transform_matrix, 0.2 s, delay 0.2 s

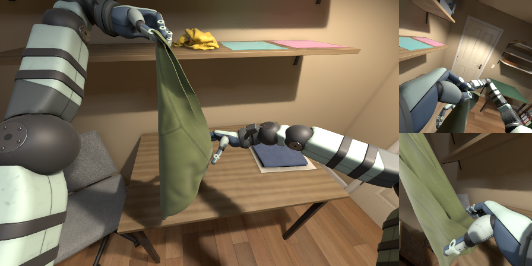R 475 -53 1176, -42 79 -45, 89 46 0, 81, tips 13 -10 103, 18 87 105, 3 89 106, -10 90 102. L 474 33 1485, -79 -51 -34, -53 85 -1, 0, tips 10 -32 105, 18 -41 105, 3 -42 106, -11 -38 102. Base. Head -5 38. Camera 142 -8 1515, 78 -7 -62, -8 -100 0
right matrix: -0.207 0.886 -0.416 0.475 0.399 0.464 0.790 -0.053 0.893 -0.003 -0.450 1.176; gripper: 0.081; thumb: 0.013 -0.010 0.103; index: 0.018 0.087 0.105; middle: 0.003 0.089 0.106; ring: -0.010 0.090 0.102
left matrix: -0.296 -0.534 -0.792 0.474 -0.175 0.845 -0.505 0.033 0.939 -0.011 -0.343 1.485; gripper: 0.000; thumb: 0.010 -0.032 0.105; index: 0.018 -0.041 0.105; middle: 0.003 -0.042 0.106; ring: -0.011 -0.038 0.102
base: 0.000 0.000 0.000
head: -0.085 0.662

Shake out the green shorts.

right matrix: -0.207 0.886 -0.416 0.475 0.399 0.464 0.791 -0.053 0.893 -0.003 -0.450 1.180; gripper: 0.067; thumb: 0.013 0.003 0.104; index: 0.018 0.083 0.105; middle: 0.003 0.082 0.105; ring: -0.010 0.081 0.102
left matrix: -0.295 -0.534 -0.792 0.473 -0.175 0.845 -0.505 0.033 0.939 -0.011 -0.343 1.485; thumb: 0.017 -0.066 0.087; index: 0.015 -0.020 0.095; middle: 0.004 -0.030 0.100; ring: -0.010 -0.039 0.103
